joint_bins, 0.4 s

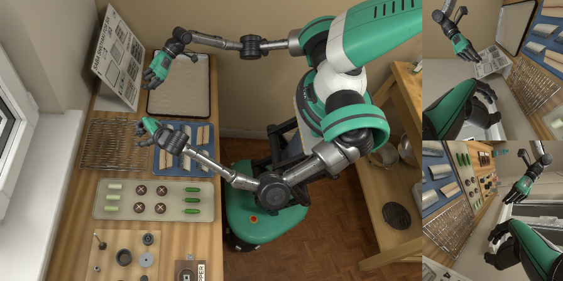R joints 54 22 -29 76 62 -63 -83, 674 -113 273, 71 -1 -70, 1 100 0, 24, tips 15 27 125, 23 66 125, 6 66 125, -10 40 66, -21 39 59. L joints 56 26 -32 74 69 -62 -86, 677 141 270, 70 0 -71, -1 100 0, 24, tips 15 -27 125, 23 -66 125, 6 -66 125, -10 -40 66, -21 -39 59. Torso joints 350. Base. Camera 559 724 1191, -12 -53 -84, -99 3 12

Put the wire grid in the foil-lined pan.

128 131 129 137 127 127 132 64 128 128 128 128 128 128 128 128 128 128 128 128 128 128 128 128 130 130 136 126 127 132 64 128 128 128 128 128 128 128 128 128 128 128 128 128 128 128 100 128 128 128
